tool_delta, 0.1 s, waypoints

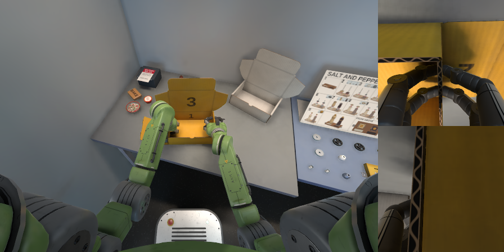R 124 684 475, -1 56 83, -100 1 -2, 9, tips 18 -12 145, 18 12 144, -18 7 143, -18 -13 144. L -102 717 445, 0 95 30, -100 -1 3, 0, tips 18 6 142, 18 -8 142, -18 -7 140, -18 7 140. Base. Head 0 57. Camera 736, 0 84 55, 100 0 0

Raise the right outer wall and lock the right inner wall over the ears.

R508502506500502501491t500517492i500483492m500477486r500521489 L507500517500502500500t499494498i500514494m500512494r500488494 B500500500 E503500
